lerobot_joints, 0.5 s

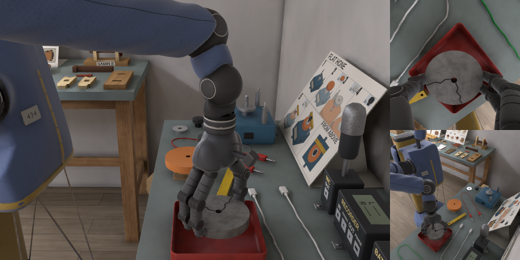R joints 138 44 -133 109 -74 28 -88, 714 -348 71, 0 -1 -100, -59 -81 1, 114, tips 0 -73 177, 15 65 178, -15 63 178. Torso joints 467. Base. Camera 773 -1031 538, -14 91 -39, 99 15 0
{"j1.pos": 138.0, "j2.pos": 43.9, "j3.pos": -133.1, "j4.pos": 109.0, "j5.pos": -74.1, "j6.pos": 28.2, "j7.pos": -87.6, "grip.pos": 75, "thumb_x.pos": 0.0, "thumb_y.pos": -72.6, "thumb_z.pos": 176.8, "index_x.pos": 15.2, "index_y.pos": 64.9, "index_z.pos": 178.2, "middle_x.pos": -15.2, "middle_y.pos": 63.2, "middle_z.pos": 178.3, "t1.pos": 466.9, "forward.pos": 0.0, "left.pos": 0.0, "turn_left.pos": 0.0}

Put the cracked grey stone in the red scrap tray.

{"j1.pos": 135.9, "j2.pos": 44.6, "j3.pos": -134.0, "j4.pos": 110.4, "j5.pos": -71.6, "j6.pos": 25.4, "j7.pos": -86.1, "grip.pos": 65, "thumb_x.pos": 0.0, "thumb_y.pos": -43.3, "thumb_z.pos": 177.3, "index_x.pos": 15.2, "index_y.pos": 41.3, "index_z.pos": 177.9, "middle_x.pos": -15.2, "middle_y.pos": 40.8, "middle_z.pos": 177.9, "t1.pos": 465.7, "forward.pos": 0.0, "left.pos": 0.0, "turn_left.pos": 0.0}
